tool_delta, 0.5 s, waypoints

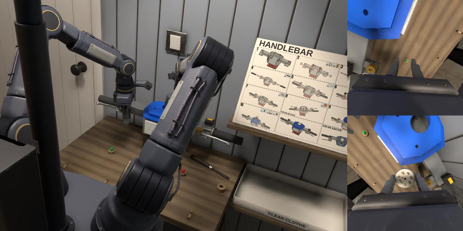R 71 639 1072, -5 99 14, 82 -4 57, 54. L -125 680 1126, 6 100 0, -9 1 -100, 32. Base. Camera 850, 4 50 86, 100 -9 0

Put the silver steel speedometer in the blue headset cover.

R603538483502505499490 L436510593501504480500 B500500500
